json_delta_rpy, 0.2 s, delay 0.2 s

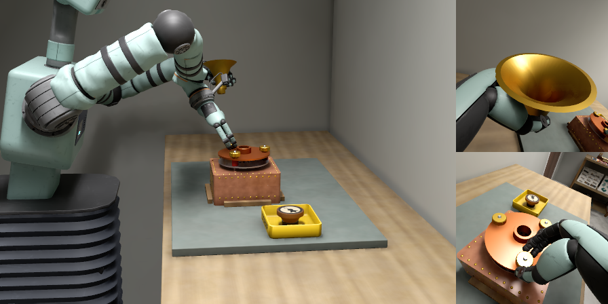R 490 -76 982, 45 12 -89, 5 -99 -10, 23, tips 12 20 105, 20 56 106, 6 56 105. L 498 303 1079, 0 -95 -31, -100 0 0, 27, tips 13 -19 104, 20 -58 105, 5 -59 105. Base. Camera 349 -1661 1363, 8 97 -25, 100 -9 -1

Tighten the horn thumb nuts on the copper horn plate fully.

{"right": {"position": {"x": -0.4, "y": 0.3, "z": 0.2}, "rotation": {"roll": 0.3, "pitch": 0.0, "yaw": -2.4}, "grip": 0.03, "thumb": {"thumb_x": 5.1, "thumb_y": 26.1, "thumb_z": -20.6}, "index": {"index_x": -2.0, "index_y": -14.2, "index_z": -8.4}, "middle": {"middle_x": -0.9, "middle_y": -14.4, "middle_z": -8.7}}, "left": {"position": {"x": 0.1, "y": 0.4, "z": -0.1}, "grip": 0.15}}
